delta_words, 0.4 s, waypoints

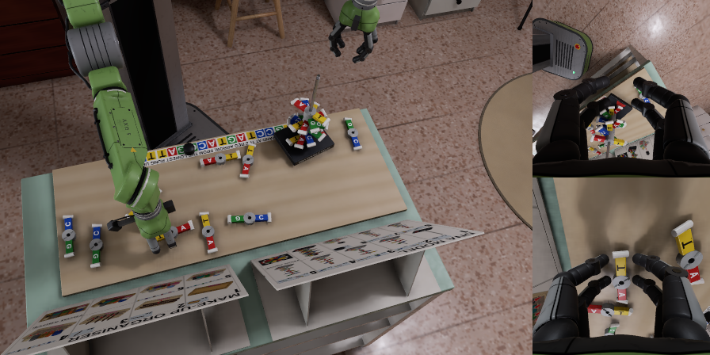R -191 1031 424, 4 100 2, -40 0 91, 32, tips 18 -24 146, 18 24 147, -18 24 147, -18 -24 147. L 269 870 888, -2 100 -4, 92 0 -38, 32, tips 18 24 146, 18 -24 146, -18 -24 147, -18 24 147. Base. Camera 1063, 5 87 50, 100 -6 0

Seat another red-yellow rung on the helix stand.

R down 5 away 1 tipaway 0t500500500i500501500m500500500r500501500 L down 1 away 1 open 1t500499500i500500500m500500500r500499500 B500499501
